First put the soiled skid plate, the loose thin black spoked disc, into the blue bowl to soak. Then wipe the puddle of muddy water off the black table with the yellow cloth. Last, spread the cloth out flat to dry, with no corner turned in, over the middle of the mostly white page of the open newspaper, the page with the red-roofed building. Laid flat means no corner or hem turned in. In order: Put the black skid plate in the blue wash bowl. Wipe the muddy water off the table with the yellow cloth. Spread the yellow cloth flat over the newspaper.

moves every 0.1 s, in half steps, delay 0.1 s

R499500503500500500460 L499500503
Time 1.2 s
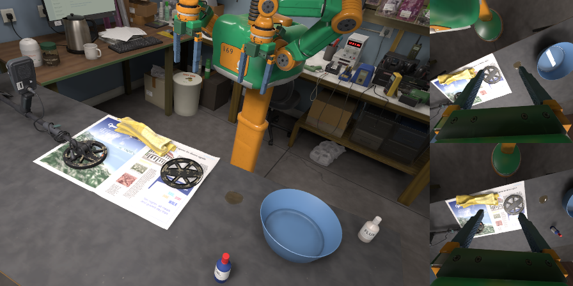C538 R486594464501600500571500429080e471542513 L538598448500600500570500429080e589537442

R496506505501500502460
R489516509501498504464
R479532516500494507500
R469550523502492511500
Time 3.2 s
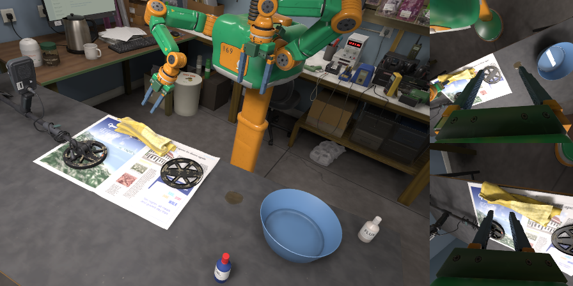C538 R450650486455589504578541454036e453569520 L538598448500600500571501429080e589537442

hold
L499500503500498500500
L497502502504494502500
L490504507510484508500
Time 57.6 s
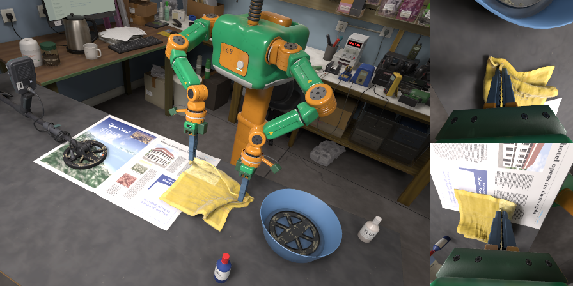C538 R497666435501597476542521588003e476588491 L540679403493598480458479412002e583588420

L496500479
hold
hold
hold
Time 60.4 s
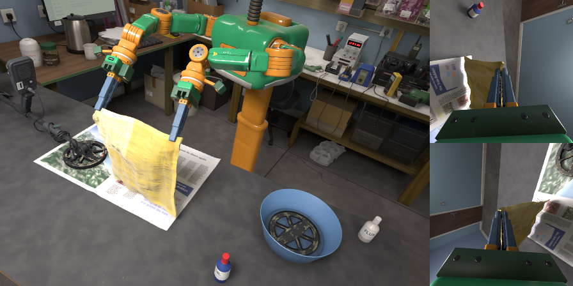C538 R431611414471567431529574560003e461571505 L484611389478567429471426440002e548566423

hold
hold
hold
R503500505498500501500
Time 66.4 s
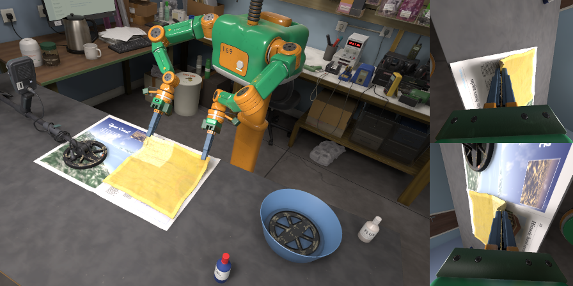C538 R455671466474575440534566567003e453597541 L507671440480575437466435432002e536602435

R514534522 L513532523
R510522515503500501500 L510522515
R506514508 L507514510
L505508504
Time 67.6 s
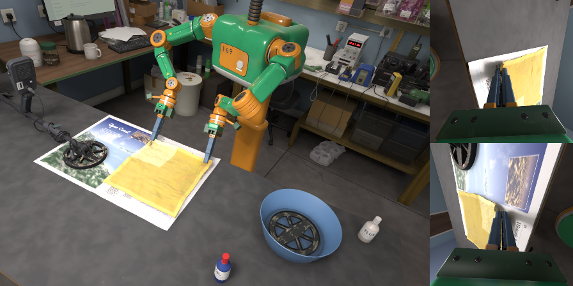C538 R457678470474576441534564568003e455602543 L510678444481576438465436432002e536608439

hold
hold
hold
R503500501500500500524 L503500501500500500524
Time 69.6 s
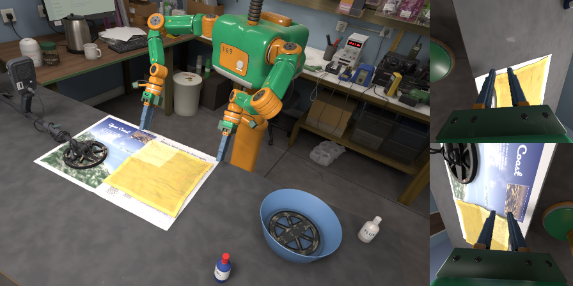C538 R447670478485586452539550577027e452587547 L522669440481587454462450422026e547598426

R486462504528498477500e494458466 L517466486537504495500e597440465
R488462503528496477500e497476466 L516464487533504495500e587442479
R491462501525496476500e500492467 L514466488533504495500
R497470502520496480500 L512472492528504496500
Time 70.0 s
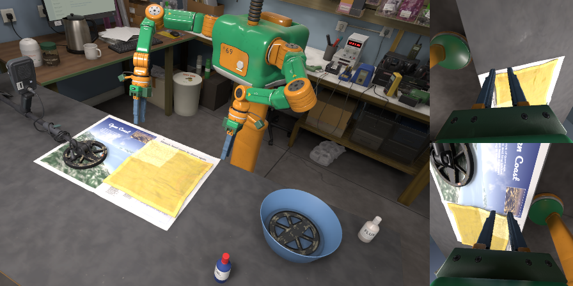C538 R442662478500596470544526586027e450578540 L525662437484596479457474413026e566585418

R499480503514498486500 L508480494519502499500
R498488501507498493500 L505490497509502499500
R501494502503500498500 L504496499503500498500
R502500503
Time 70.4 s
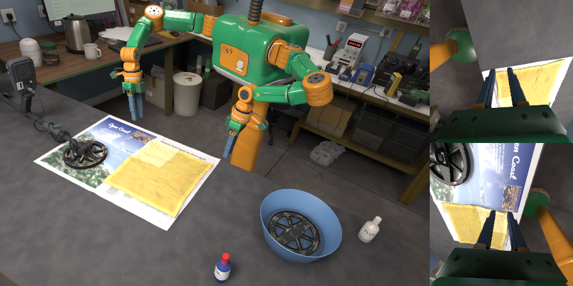C538 R441658478510597479545514588027e450577535 L526658435485598492455486412026e577579418

L501500502500500500500
R501500502
hold
hold
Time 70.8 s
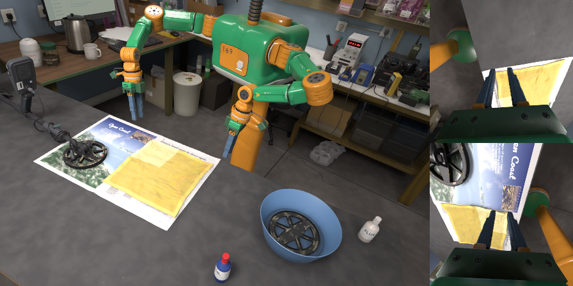C538 R441658478509597480545514588027e450577534 L526658435485599492455486412026e577579418

hold
hold
hold
hold
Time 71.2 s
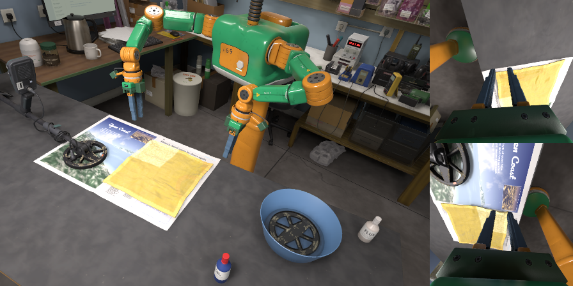C538 R441658478509597480545514588027e450577534 L526658435485599492455486412026e577579418

hold
hold
hold
hold
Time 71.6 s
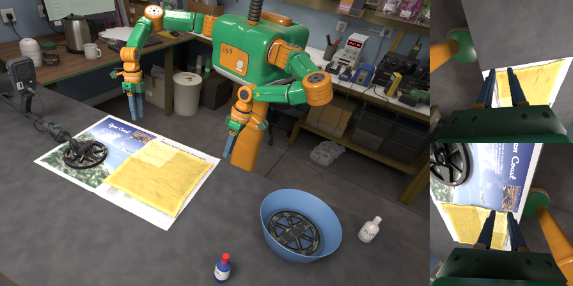C538 R441658478509597480545514588027e450577534 L526658435485599492455486412026e577579418

hold
hold
hold
hold
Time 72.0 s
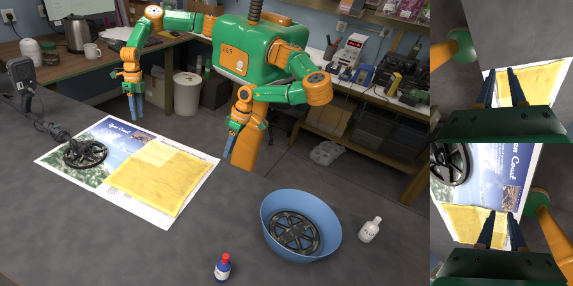C538 R441658478509597480545514588027e450577534 L526658435485599492455486412026e577579418

done
